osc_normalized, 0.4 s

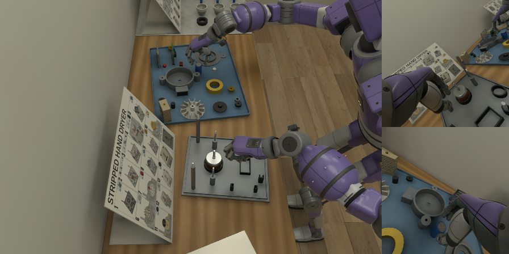R 591 -339 72, 0 0 -100, 99 -16 0, 41, tips 15 19 124, 24 75 125, 6 75 125, -10 40 66. L 481 202 133, 24 -9 -97, -91 33 -26, 12, tips 15 -33 125, 23 -60 126, 6 -61 125, -10 -40 66. Base. Camera 615 801 1027, 1 -63 -78, -100 0 -1

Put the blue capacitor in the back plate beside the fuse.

[0.001, 0.000, -0.112, -0.004, -0.005, -0.007, 0.14, 0.000, 0.000, 0.000, 0.000, 0.000, 0.000, 0.000, 0.000, 0.000, 0.000, 0.000, 0.000, 0.000, 0.000, 0.000, 0.000, 0.000, 0.000, 0.74, 0.000, 0.000, 0.000, 0.000, 0.000, 0.000, 0.000, 0.000, 0.000, 0.000, 0.000, 0.000, 0.000, 0.000, 0.000]
